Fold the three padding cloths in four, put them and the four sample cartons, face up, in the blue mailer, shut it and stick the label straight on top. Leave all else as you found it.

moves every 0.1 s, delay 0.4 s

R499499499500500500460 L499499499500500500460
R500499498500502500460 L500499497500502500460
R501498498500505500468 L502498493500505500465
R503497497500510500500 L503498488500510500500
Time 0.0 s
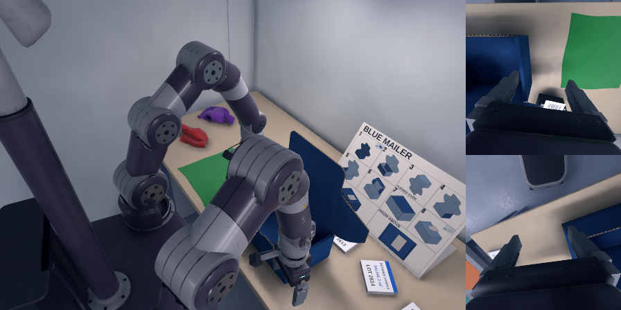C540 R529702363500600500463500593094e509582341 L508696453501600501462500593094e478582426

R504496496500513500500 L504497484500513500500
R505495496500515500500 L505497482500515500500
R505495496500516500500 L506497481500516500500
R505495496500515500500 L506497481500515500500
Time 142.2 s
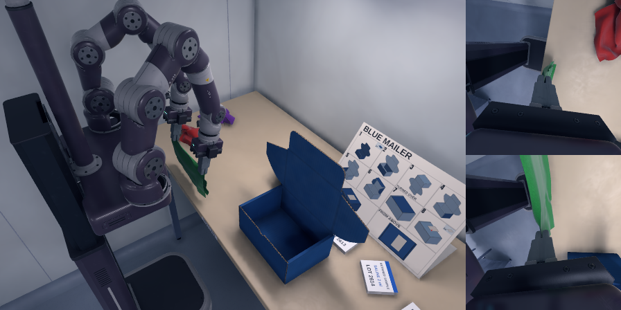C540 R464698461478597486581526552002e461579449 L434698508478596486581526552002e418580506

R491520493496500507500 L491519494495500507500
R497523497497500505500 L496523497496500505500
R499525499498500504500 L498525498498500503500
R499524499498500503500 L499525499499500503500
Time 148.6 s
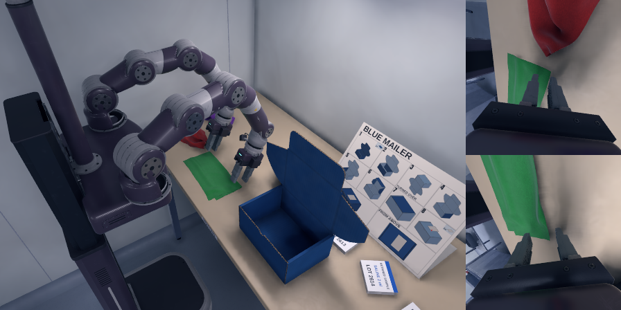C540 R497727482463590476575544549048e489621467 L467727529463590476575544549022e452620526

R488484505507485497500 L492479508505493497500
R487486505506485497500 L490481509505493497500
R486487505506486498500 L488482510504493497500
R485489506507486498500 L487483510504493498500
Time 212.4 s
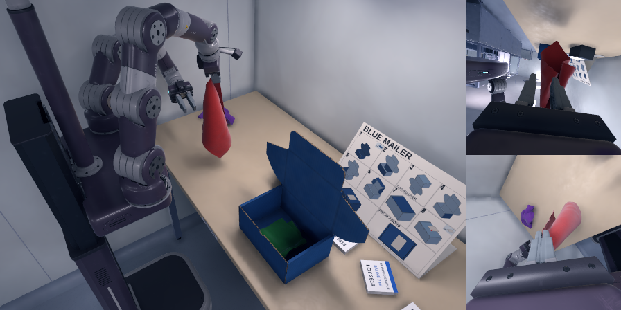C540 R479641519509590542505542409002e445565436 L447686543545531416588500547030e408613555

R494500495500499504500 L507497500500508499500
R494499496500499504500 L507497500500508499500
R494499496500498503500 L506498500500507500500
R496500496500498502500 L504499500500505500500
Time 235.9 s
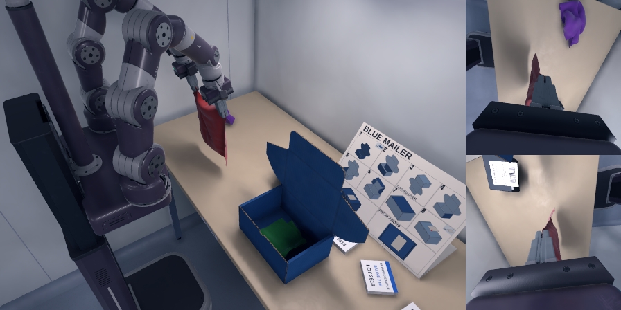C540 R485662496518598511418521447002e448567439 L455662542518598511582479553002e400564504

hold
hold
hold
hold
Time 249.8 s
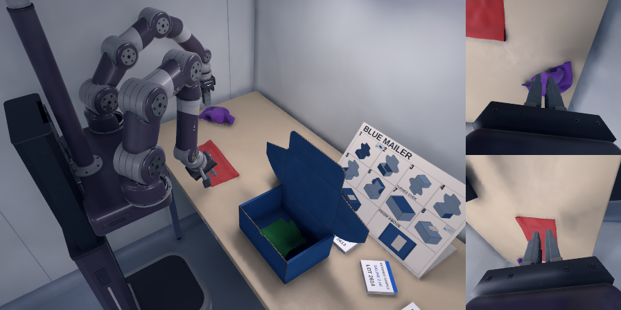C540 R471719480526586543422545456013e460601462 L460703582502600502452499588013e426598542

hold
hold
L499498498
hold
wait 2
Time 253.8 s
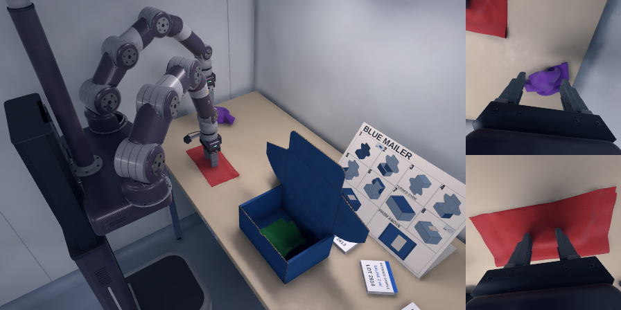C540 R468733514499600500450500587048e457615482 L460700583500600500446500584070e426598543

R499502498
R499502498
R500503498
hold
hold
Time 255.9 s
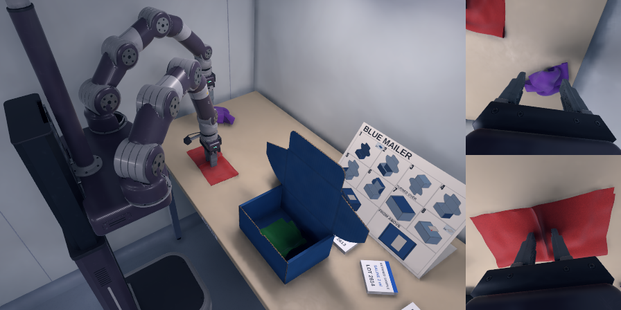C540 R468734514500600500450500586033e457616482 L460700583500600500446500584070e426598543

R499502498500500501497
hold
R500503498500500500497
hold
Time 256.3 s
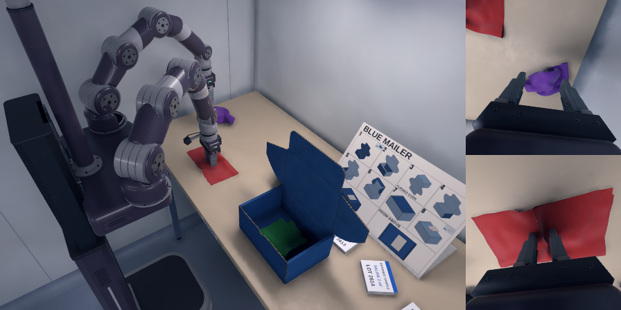C540 R468734514500600500450500586027e457616482 L460700583500600500446500584070e426598543

R499502498500500500497
hold
R500502498500500500497
hold
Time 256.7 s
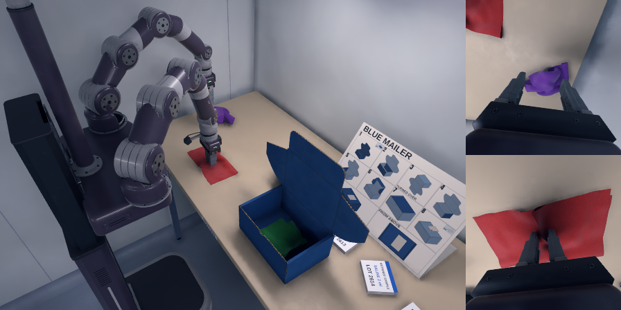C540 R468734514500600500450499586022e457616482 L460700583500600500446500584070e426598543

R499502498500500500497
hold
R499503498500500501497
hold
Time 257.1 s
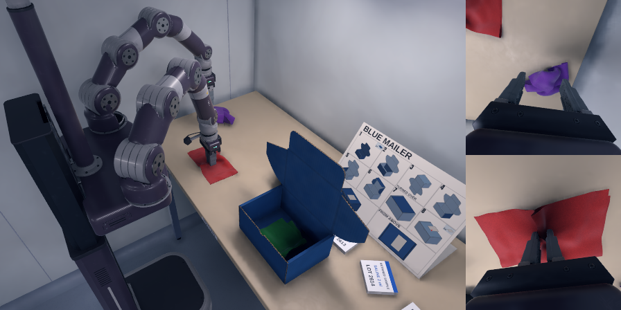C540 R468734514500600501450500586016e457616482 L460700583500600500446500584070e426598543

R500502498500500500497
hold
R499502498500500500497
hold
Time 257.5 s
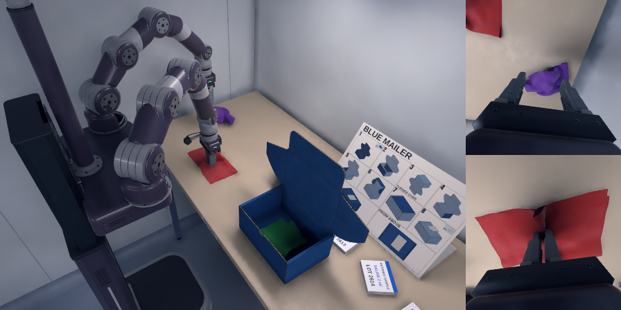C540 R468734514500600501450499586012e457616482 L460700583500600500446500584070e426598543

hold
hold
R499503498
hold
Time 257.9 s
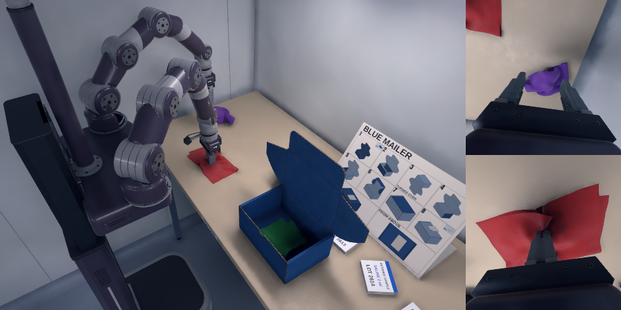C540 R468734515500600501450499586003e457616482 L460700583500600500446500584070e426598543

hold
hold
R499502498
hold
hold
R500502497500500500497
hold
R499502498
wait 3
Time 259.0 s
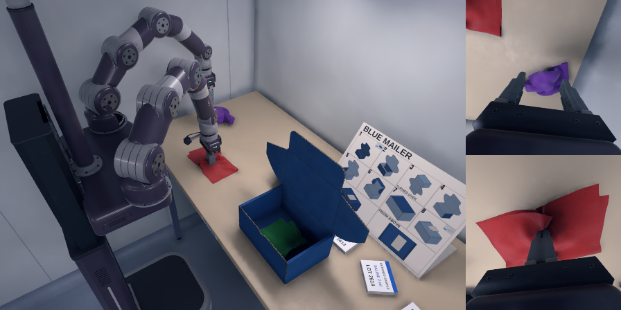C540 R468734514500600501449499586002e457616482 L460700583500600500446500584070e426598543

hold
R500495498
R499490498
R499483498499500500500
R500477498
R500474499
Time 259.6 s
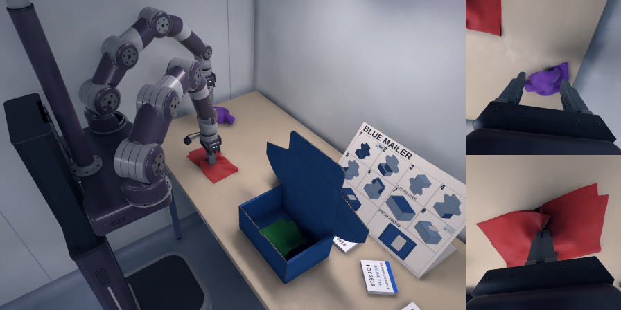C540 R468734515500600501449499586002e457616482 L460700583500600500446500584070e426598543

R500474499
R500474499
R500475498499499500500
R501475497
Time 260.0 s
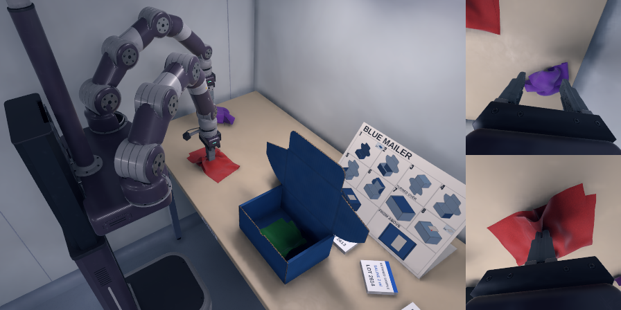C540 R468727514500600500449500586002e456610480 L460700583500600500446500584070e426598543

R503475496500498500500
R504475494
R504476493500499500500
R503481494
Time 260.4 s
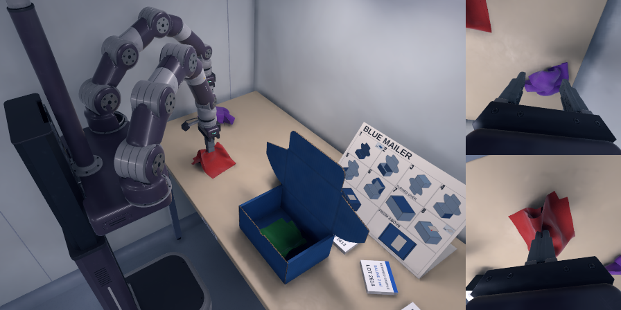C540 R468717514500600500449500586002e455601476 L460700583500600500446500584070e426598543

R502486496499499500500
R501492497
hold
hold
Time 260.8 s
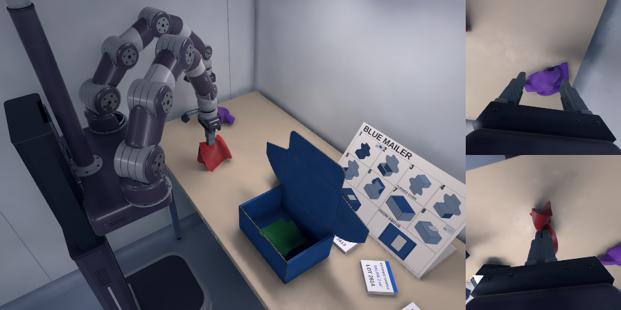C540 R469705512500600500447500585002e455593471 L460700583500600500446500584070e426598543

hold
hold
hold
hold
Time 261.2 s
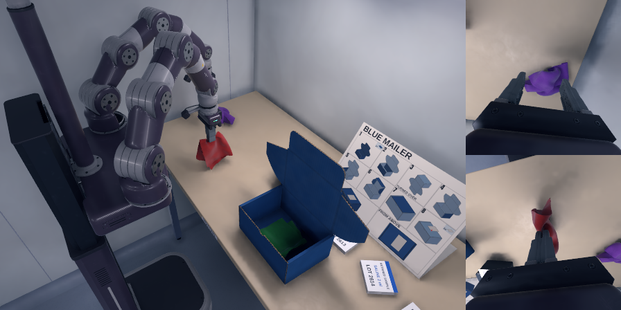C540 R470701511500600499446501584002e454591469 L460700583500600500446500584070e426598543

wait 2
R509490487
R518481474
R521478468501500501500
R521480468
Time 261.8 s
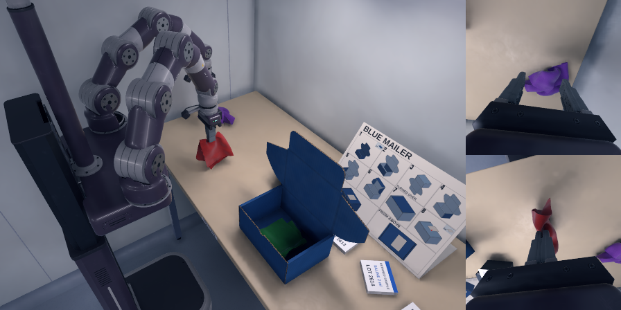C540 R470701511500600499446501584002e454591469 L460700583500600500446500584070e426598543

R522482468
R522484468
R522486467
R523488465
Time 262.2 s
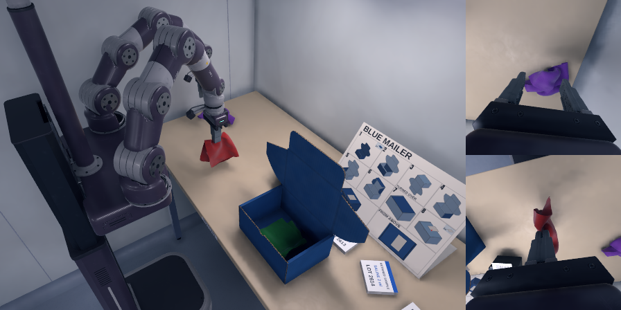C540 R477694501499600501446499584002e457585461 L460700583500600500446500584070e426598543

R523489464
R523490465
R523492465
R523494464
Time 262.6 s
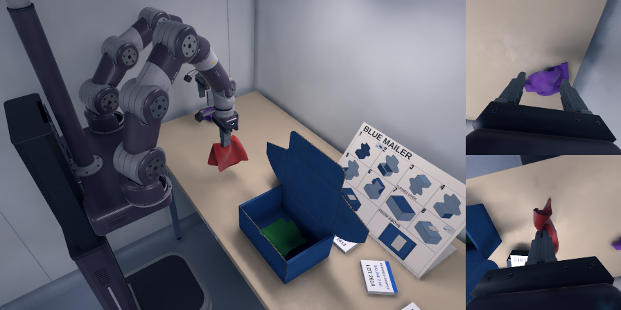C540 R487688486499600501446499584002e460578451 L460701583500600500446500584070e426598543

R523497464
R523500464
R523504465
R521507467
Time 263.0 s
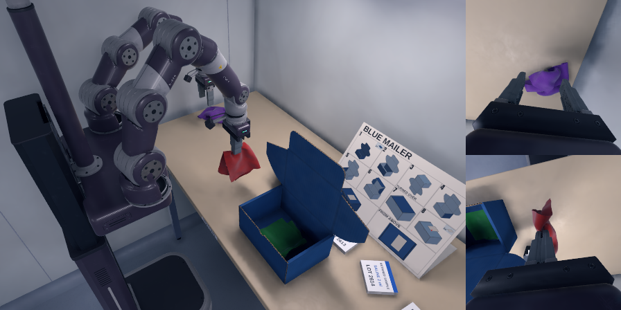C540 R497684471499600501446499584002e463574441 L460700583500600500446500584070e426598543

R513505479
hold
hold
hold
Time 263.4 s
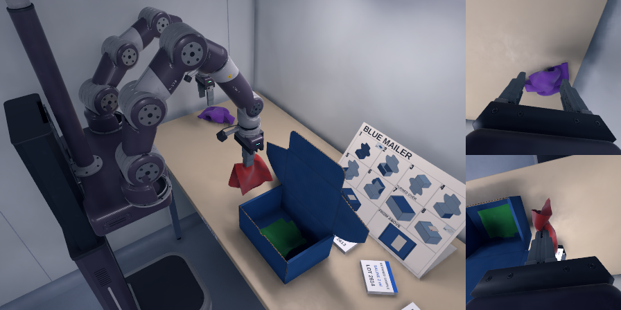C540 R506685456499600501446499584002e468574434 L460700583500600500446500584070e426598543

R500499499
hold
R501501497
R503503493
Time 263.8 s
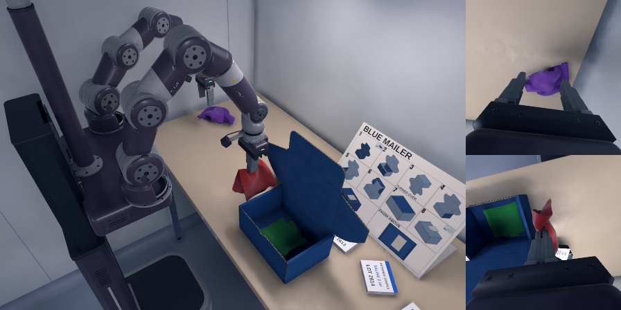C540 R508686453500600500446500584002e470575432 L460700583500600500446500584070e426598543

R507505488
R510508484
R511511482
R511512482500499499500
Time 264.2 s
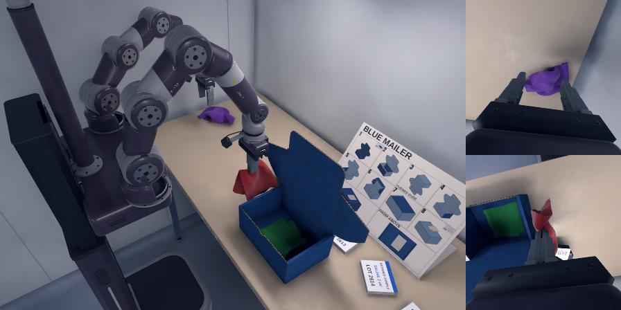C540 R509686452499600500446500584002e470575432 L460700583500600500446500584070e426598543

R511513482
R510513483500500499500
R509514484
R509516485
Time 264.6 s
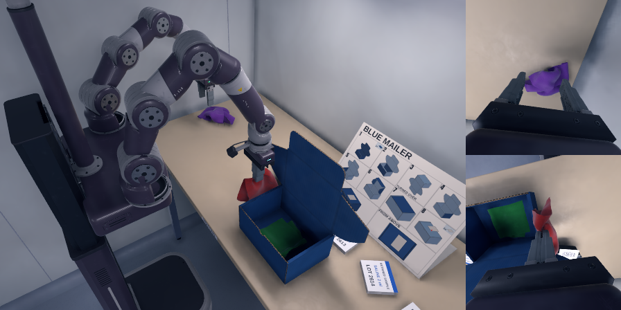C540 R514691445499600500446499584002e475577430 L460700583500600500446500584070e426598543

R509518486
R508518486
R508518487
R508518487
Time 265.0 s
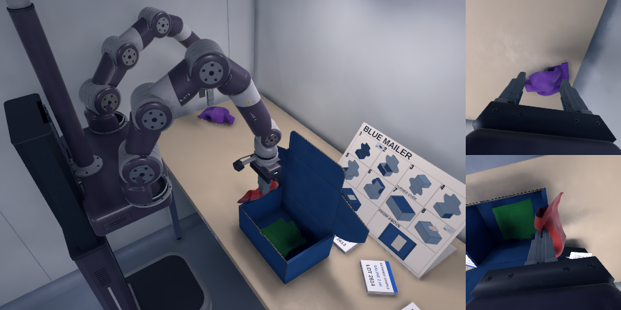C540 R518696439500600500445499584002e481581427 L460700583500600500446500584070e426598543

R507518487
R507519488
R506520489
R507519489
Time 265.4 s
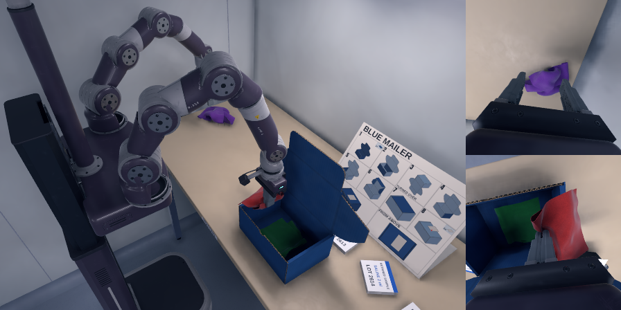C540 R522706432500600500445499584002e488587425 L460700583500600500446500584070e426598543

R507519488
R507518487
R509516486
R510515484
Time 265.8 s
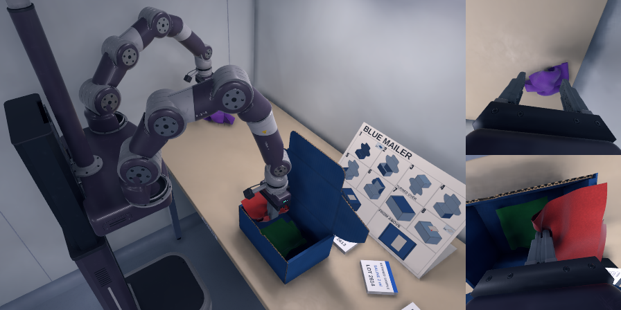C540 R525715427500600500445500584002e494595422 L460700583500600500446500584070e426598543

R510513483
R511510482
R512508481
R512506481
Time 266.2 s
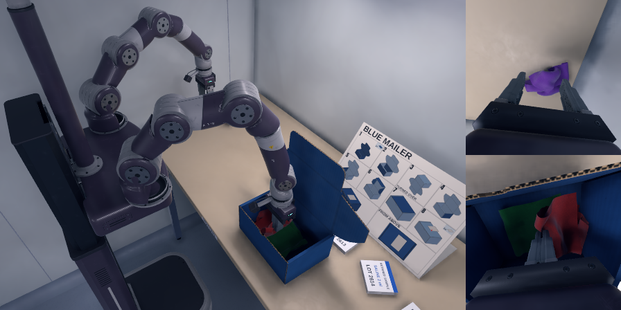C540 R529722422500600500446500584002e499602419 L460700583500600500446500584070e426598543

R511504483
R508502486
R505500491
hold
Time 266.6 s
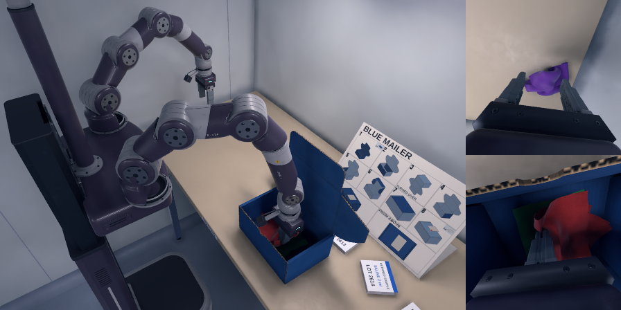C540 R535728413500600500445499584002e503608413 L460700583500600500446500584070e426598543

hold
hold
hold
hold
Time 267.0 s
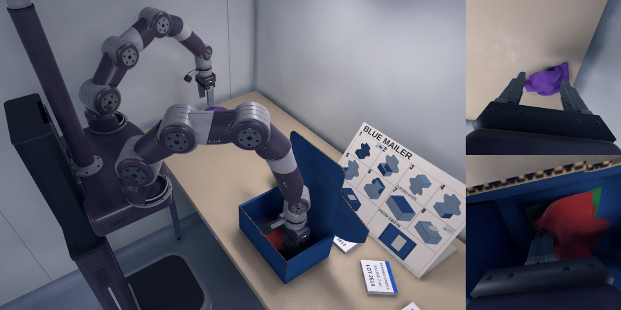C540 R538729407500600500445500584002e504611409 L460700583500600500446499584070e426598543

R499499501
hold
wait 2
R496493504
R492486508
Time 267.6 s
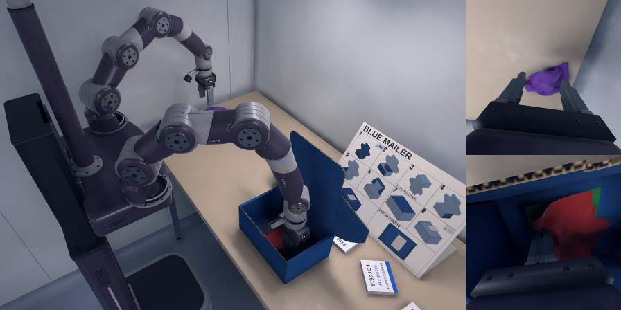C540 R538729408500600500446500584002e504611409 L460700583500600500446499584070e426598543

R489478511
R488471513
R489468512
R491466509
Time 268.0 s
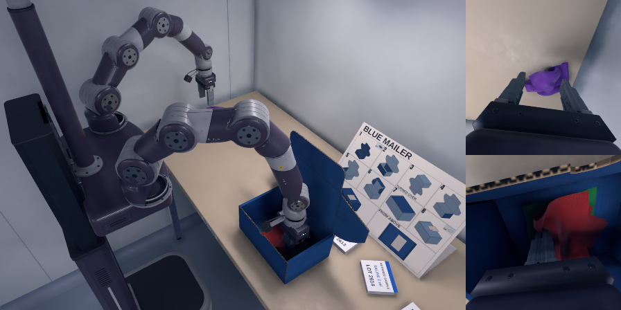C540 R537727409500600500446500584002e504610410 L460700583500600500446499584070e426598543

R494465507
R496464505
R497464503
R498464501
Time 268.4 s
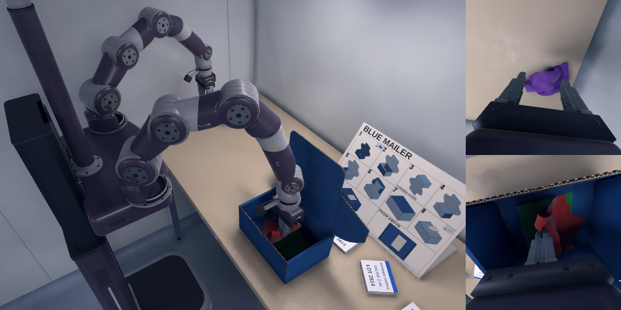C540 R533715414501600500446501584002e498599414 L460700583500600500446500584070e426598543

R501464497
R504465493
R508467488
R510470483
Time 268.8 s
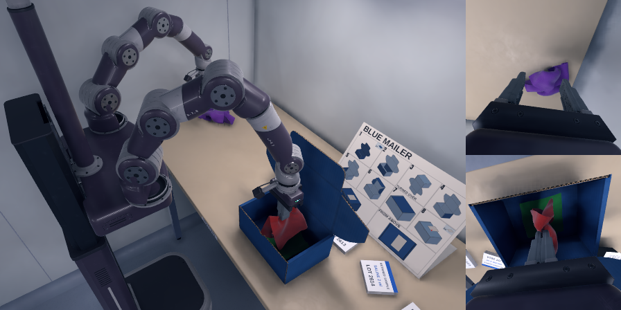C540 R531699416501600500445500584002e490588415 L460700583500600500446500584070e426598543

R513474479
R515478476
R517483474
R519487472
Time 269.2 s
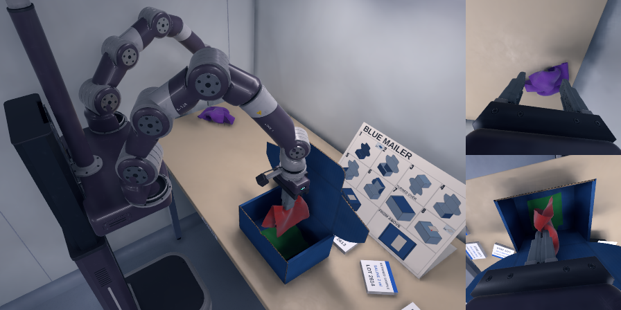C540 R533686414500600500445500584002e483580413 L460700583500600500446500584070e426598543

R519491471
R519493471
R518498471
R511502479
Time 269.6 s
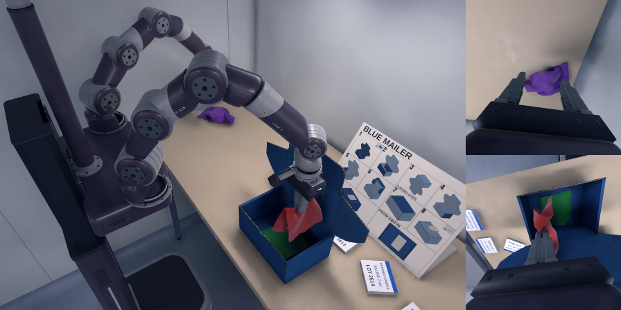C540 R541675402500600500445499584002e483579408 L460700583500600500446500584070e426598543

hold
hold
R498498501
hold
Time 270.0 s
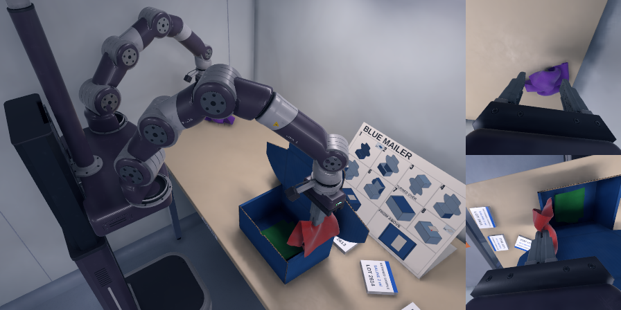C540 R549674389499600501445499584002e488584402 L460700583500600500446499584070e426598543

hold
hold
Re501499500
R499499500
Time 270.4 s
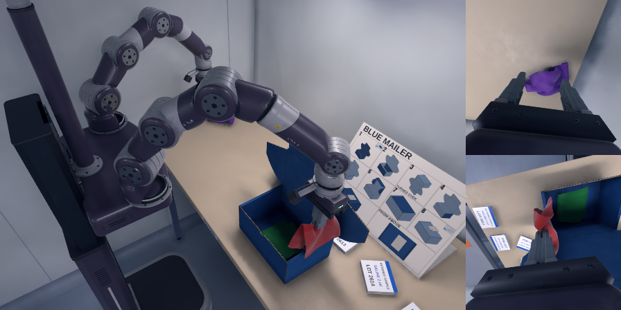C540 R549674388500600500445500584002e489585401 L460700583500600500446500584070e426598543

hold
hold
hold
hold
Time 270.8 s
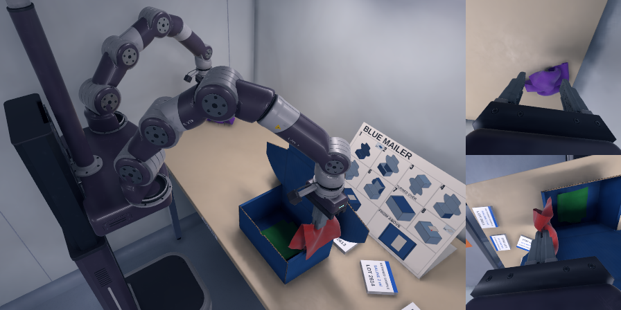C540 R549674388500600500446500584002e489585401 L460700583500600500446499584070e426598543

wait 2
R501499494500501497500
R504498488499501493500
R508498482497500489500
R510500478496500487500e495493493 Le501502500
R510507480
R508515484499500497500
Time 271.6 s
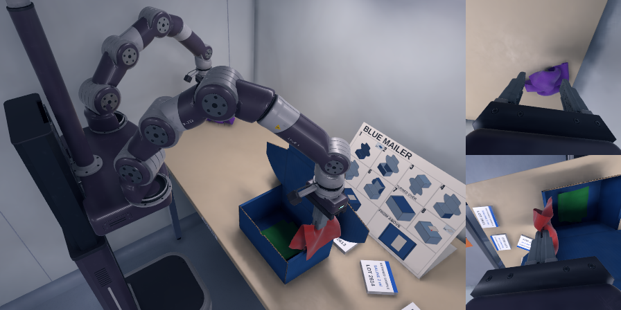C540 R550674387502600500446501584002e489584401 L460700583500600500446499584070e426598543

R504522492500500500500
R499523500500500503500
R493521508501500505500
R489518514502500505500
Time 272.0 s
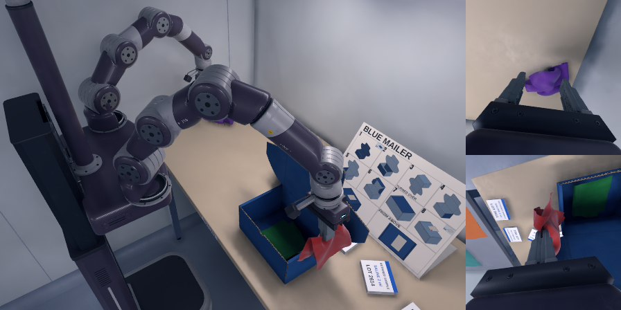C540 R554675379516599496447512584002e488583398 L460700583500600500446500584070e426598543

R486515518502500505500
R485513520501500505500
R484511521501500505500
R485511521502500505500
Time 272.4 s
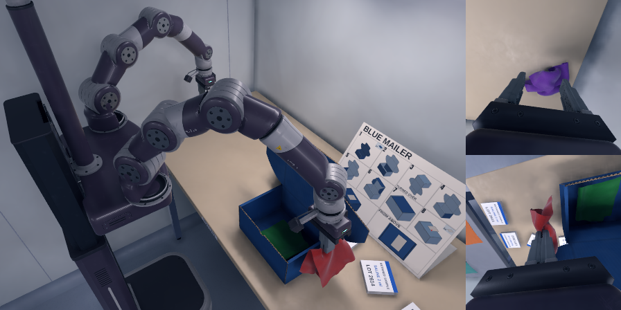C540 R554685378512599497447509584002e493589396 L460700583500600500446499584070e426598543

R485513519
R486515518501500502500
R488516516
R489518514
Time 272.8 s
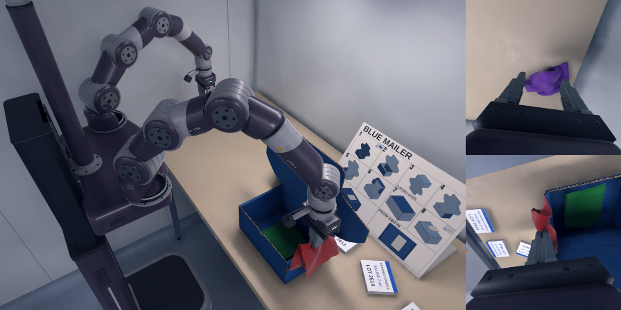C540 R549692387504600499446503584002e494590400 L460700583500600500446499584070e426598543

R489519513
R489520514
R490520514
R490520513
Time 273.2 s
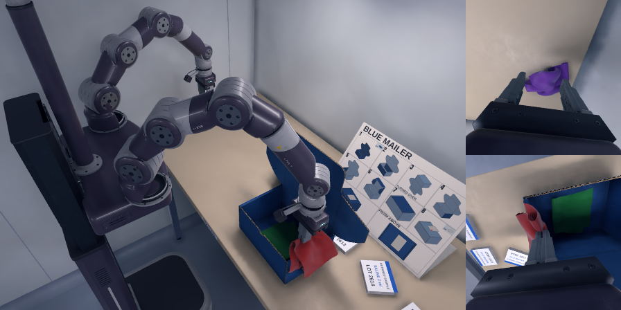C540 R543699395500600500446500584002e495592403 L460700583500600500446499584070e426598543

R490520512
R490520512
R490520513
R489519514
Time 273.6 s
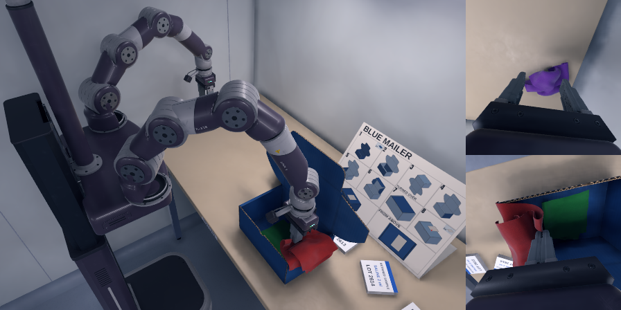C540 R540707401500600500446500584002e498595406 L460700583500600500446499584070e426598543

R488517515
R487516516
R487513518
R486510519
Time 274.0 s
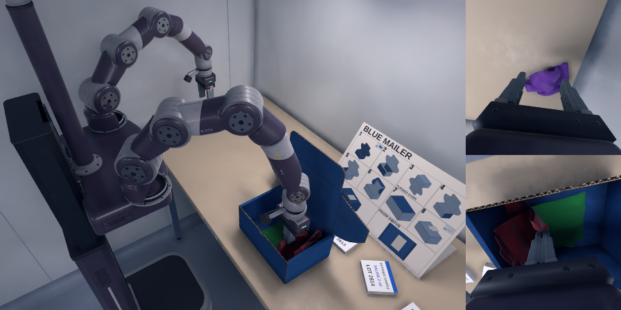C540 R536718407500600500446500584002e500601409 L460700583500600500446499584070e426598543

R485507520
R485505520
R487503517
R491501512
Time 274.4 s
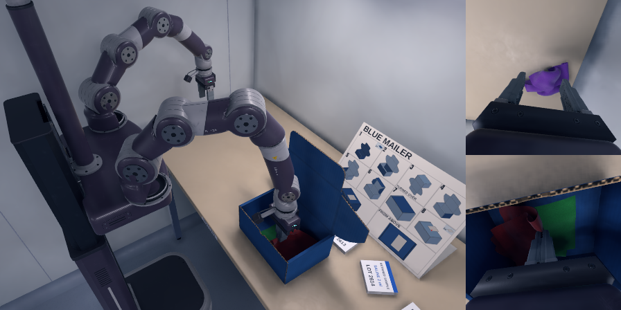C540 R531725415500600500446500584002e502605414 L460700583500600500446499584070e426598543

R495499506
hold
hold
hold
